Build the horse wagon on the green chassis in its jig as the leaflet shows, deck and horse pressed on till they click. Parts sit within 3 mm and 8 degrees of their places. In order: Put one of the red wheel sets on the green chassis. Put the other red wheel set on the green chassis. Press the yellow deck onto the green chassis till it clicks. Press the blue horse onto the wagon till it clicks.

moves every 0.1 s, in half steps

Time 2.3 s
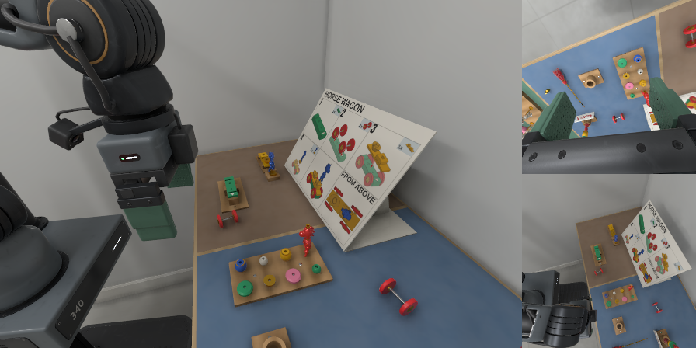C531 R467547310500600500495500600094e384483324

hold
B505500506
B516500521
B530501540
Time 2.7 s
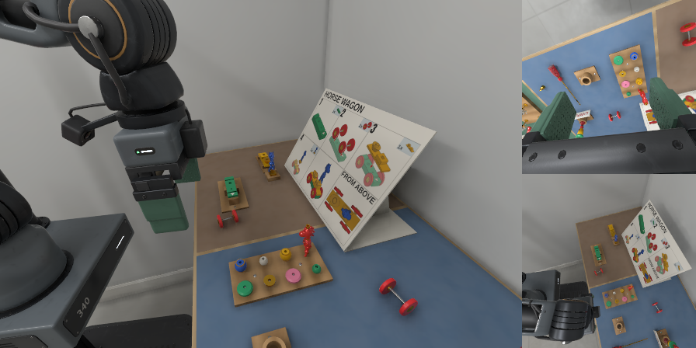C531 R471547315501600500492500600094e387483325

R504502502 B541502554
B545503559
R502500502 B542502555
B533501541
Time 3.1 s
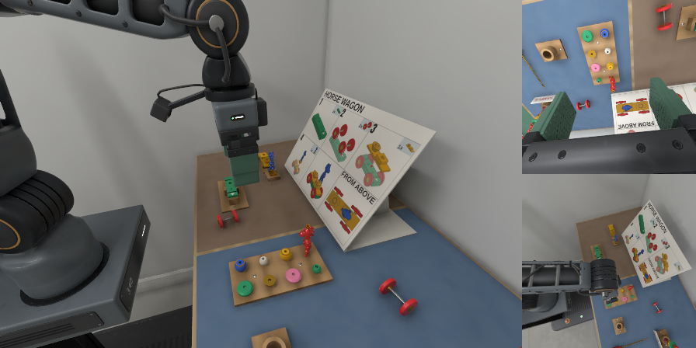C531 R488547335500600500477500597094e404483333

B519501522
hold
R496498496
hold
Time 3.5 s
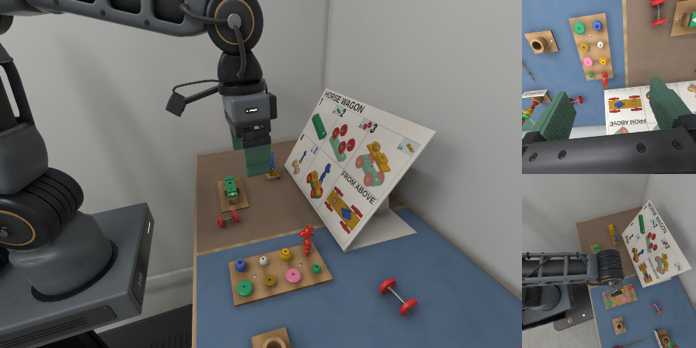C531 R492547340500600500473500596094e409483335

hold
hold
R502502498500500500478
R514512493
R531524485500498498500
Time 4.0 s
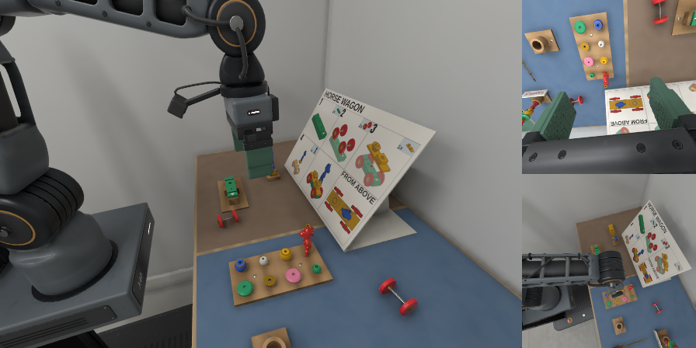C531 R493547339500600500473500596094e410483335

R551540476
R563550469500498496500
R572558463502496496500
R576560461502496494500
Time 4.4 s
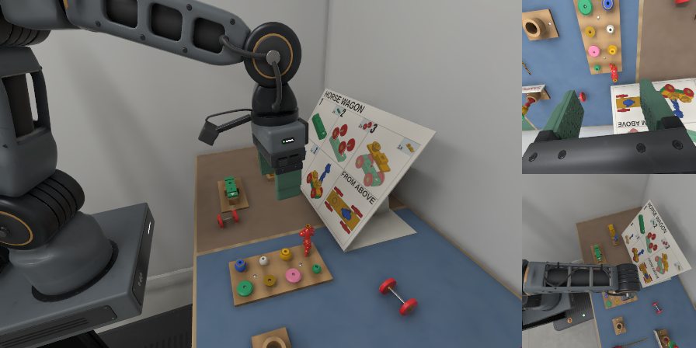C531 R505557333502600501471500596072e422487334

R578562461502496494500
R578562461500494494500
R578560461500494492500
R580562461502496492500
